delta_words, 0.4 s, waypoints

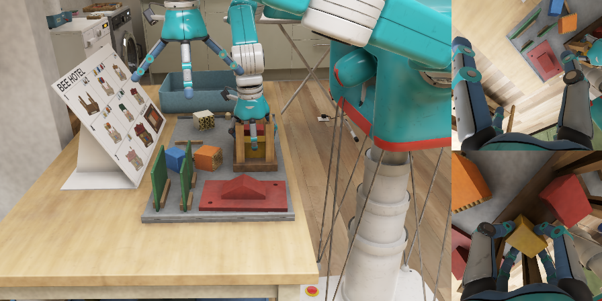R 52 445 933, 6 100 8, 100 -6 -2, 52, tips 0 -33 123, 23 0 123, 0 33 123, -23 0 123. L -78 217 727, 0 100 0, -9 0 100, 126, tips 0 73 123, 95 0 110, 0 -73 123, -95 0 110. Base. Camera 515, -2 45 89, 100 4 0

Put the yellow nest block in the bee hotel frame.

R up 1 open 2t500498500i502500500m500502500r498500500 L right 0 tipaway 0 close 21t500486500i502500499m500515500r498500499 B501500500
